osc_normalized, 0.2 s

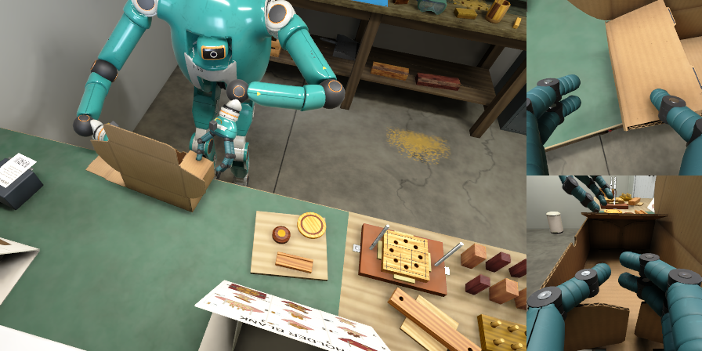R 536 -103 82, 19 97 -14, 98 -18 9, 7, tips 0 -12 145, 12 13 146, -12 11 146. L 543 114 116, 68 -21 -71, -38 -92 -8, 69, tips 0 45 146, 12 -41 146, -12 -42 146. Base. Camera 1192 344 962, -60 -6 -80, -18 98 7

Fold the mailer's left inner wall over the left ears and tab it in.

[0.000, 0.000, 0.000, 0.000, 0.000, 0.000, 0.84, 0.000, 0.000, 0.000, 0.000, 0.000, 0.000, 0.000, 0.000, 0.000, 0.004, -0.006, -0.028, 0.023, 0.085, -0.003, 0.02, 0.000, -0.008, -0.001, 0.000, 0.011, 0.000, 0.000, 0.012, 0.000, 0.000, 0.000, 0.000]
